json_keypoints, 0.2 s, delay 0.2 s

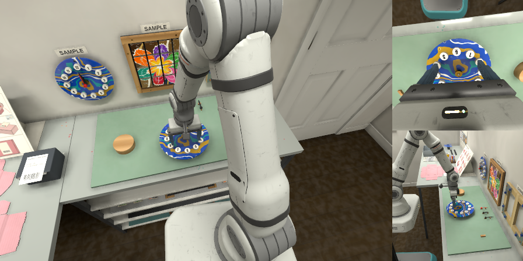R 435 132 101, 0 0 -100, -10 100 0, 96. Base. Head -7 53. Camera -3 141 747, 59 -7 -80, -12 -99 0
{"arm": {"points": [435.7, 131.7, 220.7, 441.0, 73.7, 100.7, 429.8, 189.5, 100.6]}, "base": [0.0, 0.0, 0.000], "head": [-0.119, 0.930]}

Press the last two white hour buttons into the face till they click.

{"arm": {"points": [437.0, 117.6, 197.3, 457.2, 63.1, 77.2, 416.5, 172.1, 77.3]}, "head": [-0.117, 0.929]}
